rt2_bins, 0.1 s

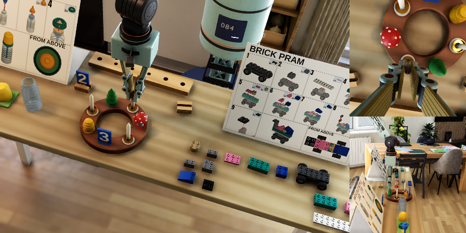R 773 -225 95, 0 0 -100, 0 -100 0, 11. Camera 1690 69 1123, -64 -10 -76, -27 96 10

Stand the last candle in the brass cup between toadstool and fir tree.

0 128 128 127 128 128 128 244
